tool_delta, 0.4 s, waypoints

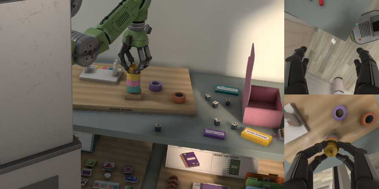R 12 739 1568, 0 100 0, 83 0 -55, 22, tips 21 -18 145, 18 20 145, -18 19 145, -18 -20 146. L -613 721 1523, 7 99 11, 25 9 -96, 126, tips 18 74 147, 18 -74 147, -18 -74 147, -18 74 147. Base. Camera 1707, 3 48 88, 100 -6 0

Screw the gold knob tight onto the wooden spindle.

R501500496501500390519t497489502i500508501m500510501r500491501 L499500500500500500500 B500500500
